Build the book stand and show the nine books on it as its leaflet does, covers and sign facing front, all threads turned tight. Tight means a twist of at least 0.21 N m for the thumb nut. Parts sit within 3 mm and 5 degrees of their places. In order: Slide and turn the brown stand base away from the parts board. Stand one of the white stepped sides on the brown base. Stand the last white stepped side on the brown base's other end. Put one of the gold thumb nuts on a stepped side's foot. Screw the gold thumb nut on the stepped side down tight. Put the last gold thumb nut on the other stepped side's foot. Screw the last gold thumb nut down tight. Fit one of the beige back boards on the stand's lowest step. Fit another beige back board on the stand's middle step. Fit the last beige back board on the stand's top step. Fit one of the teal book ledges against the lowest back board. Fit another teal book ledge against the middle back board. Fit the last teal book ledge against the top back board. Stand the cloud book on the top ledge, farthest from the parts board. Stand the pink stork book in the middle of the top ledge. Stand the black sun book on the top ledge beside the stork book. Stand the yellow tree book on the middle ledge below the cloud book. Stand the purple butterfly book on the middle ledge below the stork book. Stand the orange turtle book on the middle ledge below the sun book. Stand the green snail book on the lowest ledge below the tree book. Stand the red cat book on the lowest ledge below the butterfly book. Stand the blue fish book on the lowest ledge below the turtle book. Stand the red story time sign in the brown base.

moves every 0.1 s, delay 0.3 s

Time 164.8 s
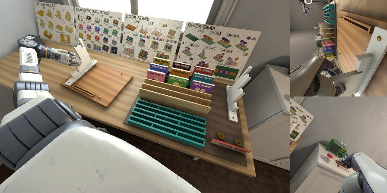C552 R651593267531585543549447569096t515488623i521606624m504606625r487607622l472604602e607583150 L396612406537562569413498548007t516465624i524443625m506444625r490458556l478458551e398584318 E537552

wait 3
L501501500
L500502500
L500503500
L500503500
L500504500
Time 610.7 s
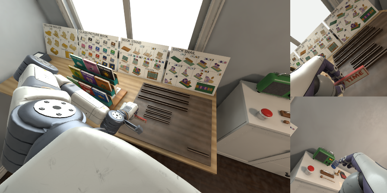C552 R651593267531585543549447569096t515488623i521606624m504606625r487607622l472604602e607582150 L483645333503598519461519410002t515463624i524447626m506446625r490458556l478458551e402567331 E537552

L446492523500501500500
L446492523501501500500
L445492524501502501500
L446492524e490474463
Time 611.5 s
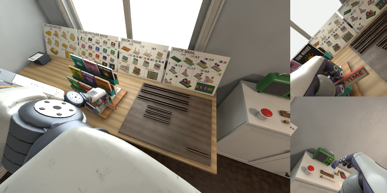C552 R651593267531585543549447569096t515488623i521606624m504606625r487607622l472604602e607582150 L440639351501598520458519411002t515463624i524447626m506446625r490458556l478458551e382531300 E537552

L447504522501501501500
L450511521
L456518518500501501500
L461529517e499561482
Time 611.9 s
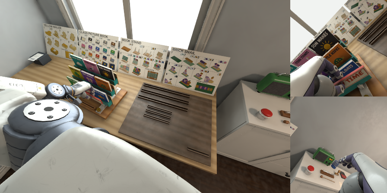C552 R651593267531585543549447569096t515488623i521606624m504606625r487607622l472604602e607582150 L418637360501598521457519412002t515463624i524447626m506446625r490458556l478458551e378532284 E537552

L468539515
L479546511
L488546507
L495537503e511542500
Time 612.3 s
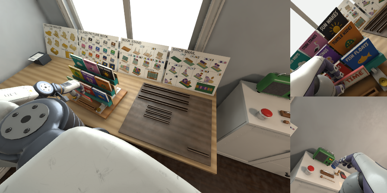C552 R651593267531585543549447569096t515488623i521606624m504606625r487607622l472604602e607582150 L399644367500598521455519413002t515463624i524447626m506446625r490458556l478458551e375555271 E537552

L499526501e510531498
L501513500e506516498
Le501503501
L500500500
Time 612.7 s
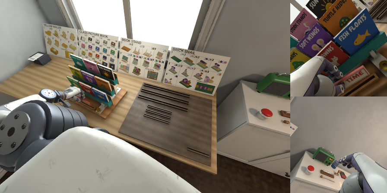C552 R651593267531585543549447569096t515488623i521606624m504606625r487607622l472604602e608582150 L393662370501598521455519413002t515463624i524447626m506446625r490458556l478458551e379576271 E537552

hold
hold
hold
hold
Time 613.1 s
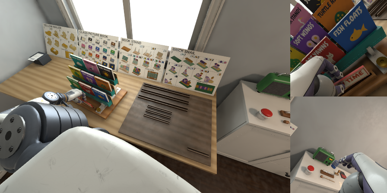C552 R651593267531585543549447569096t515488623i521606624m504606625r487607622l472604602e607582150 L393665370500598521455519413002t515463624i524447626m506446625r490458556l478458551e380580271 E537552

L499500499
hold
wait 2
L501501502498500500500
L501503503496499501500
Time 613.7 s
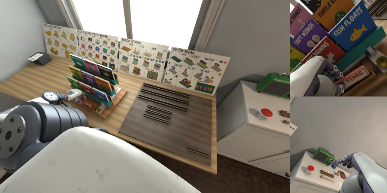C552 R651593267531585543549447569096t515488623i521606624m504606625r487607622l472604602e607582150 L393665370500598521455519413002t515463624i524447626m506446625r490458556l478458551e380580271 E537552

L501503504495498501500
L501503503495498501500
hold
hold
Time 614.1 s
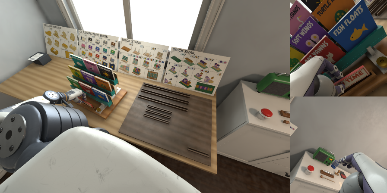C552 R651593267531585543549447569096t515488623i521606624m504606625r487607622l472604602e607582150 L393666371499598518456516412002t515463624i524447626m506446625r490458556l478458551e379578273 E537552

hold
L500501500
L500503501499500500500
L500505502
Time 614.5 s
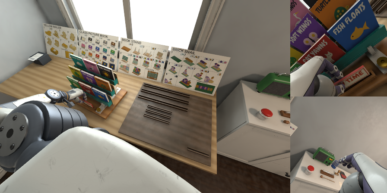C552 R651593267531585543549447569096t515488623i521606624m504606625r487607622l472604602e607582150 L393666371499599514457512411002t515463624i524447626m506446625r490458556l478458551e378574278 E537552

L501504502
L501503500e502508497
L500501499e502507496
L499501499e501505497
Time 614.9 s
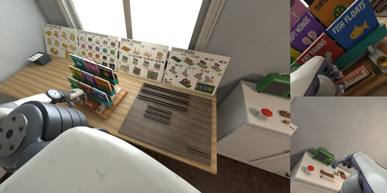C552 R651593267531585543549447569096t515488623i521606624m504606625r487607622l472604602e607582150 L393668372499599513457512411002t515463624i524447626m506446625r490458556l478458551e379574279 E537552

L499501499e500501499
Le500502499
L500501500
L501503500
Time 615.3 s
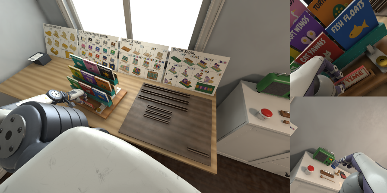C552 R651593267531585543549447569096t515488623i521606624m504606625r487607622l472604602e607582150 L393668372499599513457512411002t515463624i524447626m506446625r490458556l478458551e379577278 E537552

L502505499e504511495
L502505499500500499500e505515493
L501504499e504512494
L500504500499500498500e504510498
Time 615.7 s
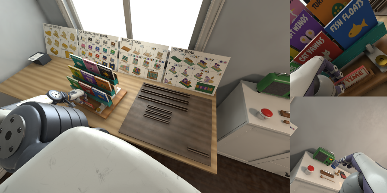C552 R651592267531585543549447569096t515488623i521606624m504606625r487607622l472604602e607582150 L393669371499599513457511411002t515463624i524447626m506446625r490458556l478458551e379577278 E537552

L499504501498500497500
L499505501498500497500
L499505501499500497500
L498504501499500497500
